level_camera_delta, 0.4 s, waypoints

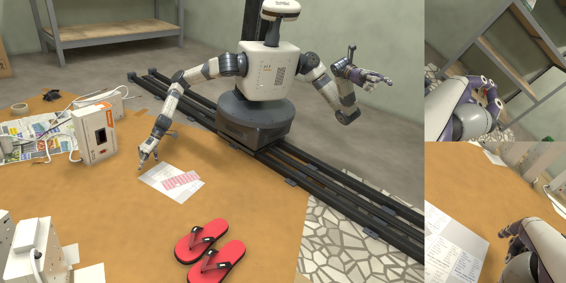R -260 907 1146, -8 99 -10, -58 -13 -81, 72, tips 15 -12 123, 15 106 124, 6 44 74, -10 40 66, -21 39 60. L 643 373 1040, -34 7 -94, -94 4 35, 0, tips 33 -78 95, 29 -110 122, 5 -40 64, -10 -38 59, -22 -38 55. Base. Camera 962, 4 55 84, 100 -7 0

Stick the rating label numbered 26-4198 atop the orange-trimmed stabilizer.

R525500463500499500500t500501500i500500500m500500501r500501501l501500500 L500500500t500500499i500500500m500501500r500500500l500500501 B500500466
